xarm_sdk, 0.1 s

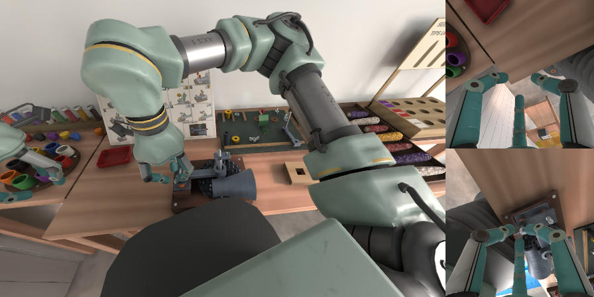R 328 7 123, 0 0 -100, 34 -94 0, 22, tips 0 -19 147, 16 10 147, -16 9 147. L 395 268 148, 1 0 -100, -27 -96 -1, 45, tips 0 30 146, 27 -15 147, -26 -16 146. Base. Head -22 47. Camera 99 -28 429, 63 -26 -73, -37 -93 0
right.set_servo_cartesian([327.6, 7.4, 122.8, 179.8, 0.0, 19.8])
right.set_gripper_position(130)
right.move_thumb(0.0, -18.9, 146.9)
right.move_index(16.3, 9.8, 146.8)
right.move_middle(-16.4, 9.1, 146.6)
left.set_servo_cartesian([394.7, 267.7, 148.1, -179.7, -0.3, -15.7])
left.set_gripper_position(268)
left.move_thumb(0.0, 30.4, 146.4)
left.move_index(26.7, -15.2, 146.9)
left.move_middle(-25.9, -15.6, 146.1)
base.move(0.0, 0.0, 0.0)
head.move(-22.0, 47.1)

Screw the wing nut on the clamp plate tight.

right.set_servo_cartesian([327.3, 7.4, 107.9, 179.8, 0.0, 22.1])
right.set_gripper_position(127)
right.move_thumb(0.0, -18.2, 146.2)
right.move_index(16.6, 10.0, 147.0)
right.move_middle(-16.3, 9.2, 146.6)
left.set_servo_cartesian([394.8, 267.6, 148.2, -179.6, -0.3, -15.7])
left.set_gripper_position(269)
left.move_thumb(0.0, 30.7, 146.4)
left.move_index(26.8, -15.4, 146.9)
left.move_middle(-26.1, -16.1, 146.2)
base.move(0.1, -0.1, 0.0)
